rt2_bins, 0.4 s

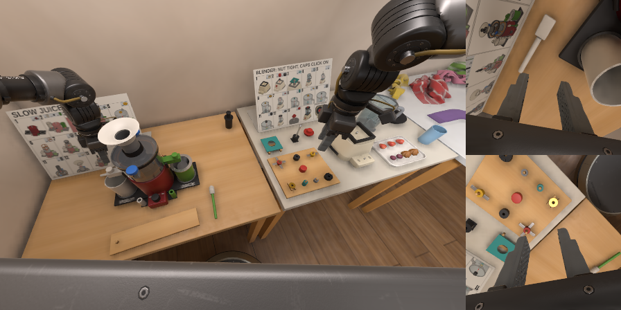R 460 -260 292, 0 0 -100, -96 29 0, 35. L 507 512 133, -14 18 -97, -82 -58 1, 36. Base. Head 1 53. Camera 124 1 669, 60 1 -80, 2 -100 0

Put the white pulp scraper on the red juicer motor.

0 128 128 128 128 128 128 173 132 142 86 132 130 82 171 128 128 128 128 128
